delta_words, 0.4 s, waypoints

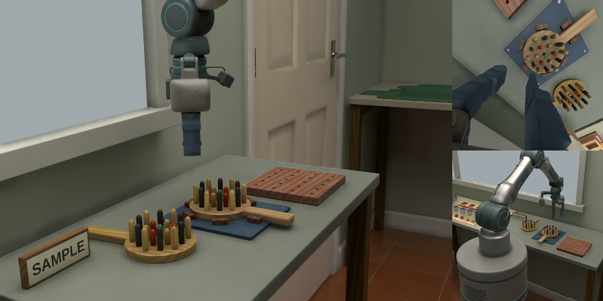R -70 255 1027, 0 100 -1, 7 -1 -100, 39. Base. Camera 1200, 0 25 97, 100 2 0

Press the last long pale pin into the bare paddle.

R right 1 up 1 away 6 tipaway 0 B500500500
